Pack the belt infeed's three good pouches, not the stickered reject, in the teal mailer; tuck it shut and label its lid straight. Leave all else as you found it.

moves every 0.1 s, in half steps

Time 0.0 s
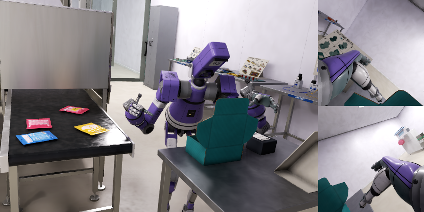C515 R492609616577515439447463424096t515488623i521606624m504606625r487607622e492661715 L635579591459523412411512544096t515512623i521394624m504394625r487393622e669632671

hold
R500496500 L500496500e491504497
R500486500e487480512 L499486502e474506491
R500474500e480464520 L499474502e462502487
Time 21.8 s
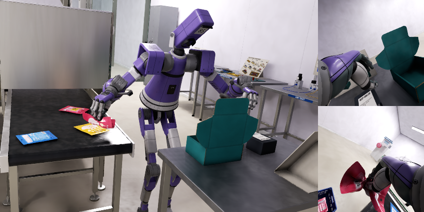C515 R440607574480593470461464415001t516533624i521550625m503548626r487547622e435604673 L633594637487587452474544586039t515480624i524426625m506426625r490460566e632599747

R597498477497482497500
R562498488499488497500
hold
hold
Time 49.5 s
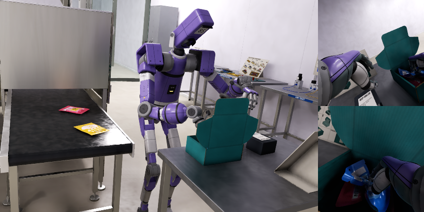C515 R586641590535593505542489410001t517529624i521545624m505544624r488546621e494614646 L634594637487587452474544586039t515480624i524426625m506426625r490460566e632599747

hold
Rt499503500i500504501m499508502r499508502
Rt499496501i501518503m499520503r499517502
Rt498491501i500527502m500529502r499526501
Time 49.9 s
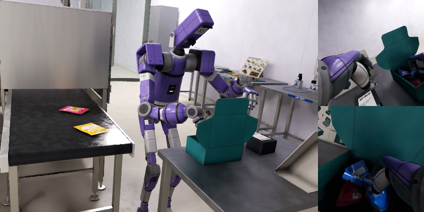C515 R586641591535593505542489410006t517529624i521550626m504549624r487552622e494614647 L634594637487587452474544586039t515480624i524426625m506426625r490460566e632599747

Rt498490501i500525500m500526501r500522500
Rt498490500i500515499m501519499r502514498
Rt498493500m500508499r501509499
Rm500501500r500503500
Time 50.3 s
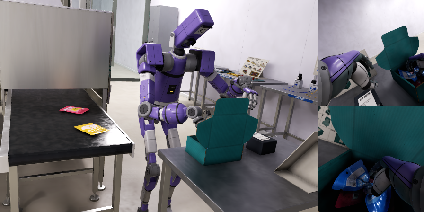C515 R586642590535593505542489410043t516518624i521574626m504577624r488575621e494615647 L634594637487587452474544586039t515480624i524426625m506426625r490460566e632599747

Rt497497500
Rr500499500
Rr500499500
Rt498500500
Ri500498500r500498500
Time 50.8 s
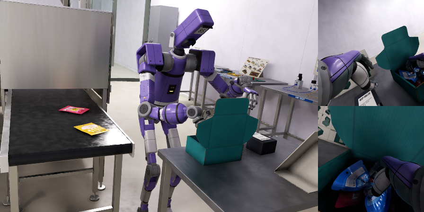C515 R586642591535594505542490410043t515516624i521574626m504575625r488575621e494615647 L634594637487587452474544586039t515480624i524426625m506426625r490460566e632599747

Rt500506499i500496499m500499500r500493500
Rt500509499i500494499m500498500
hold
Rt499504500m500498500r500497500
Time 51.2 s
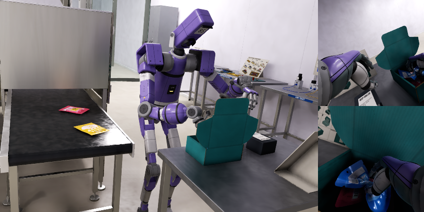C515 R586642591535594505542490410033t516523624i521568625m504573625r488568621e494615647 L634594637487587452474544586039t515480624i524426625m506426625r490460566e632599747

Rt498496501i500506501m500501501r500506500
Rt498495501m500501500
Rt498495500
Rt498497500m500501500
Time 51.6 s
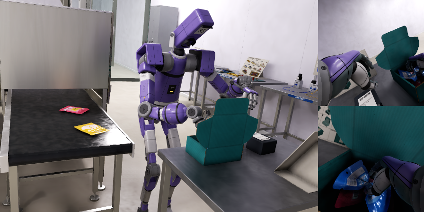C515 R586642591535593505542489410041t516518624i521574626m504574625r488574621e494615647 L634594637487587452474544586039t515480624i524426625m506426625r490460566e632599747

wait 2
Rt498500500
hold
Rt498501500
hold
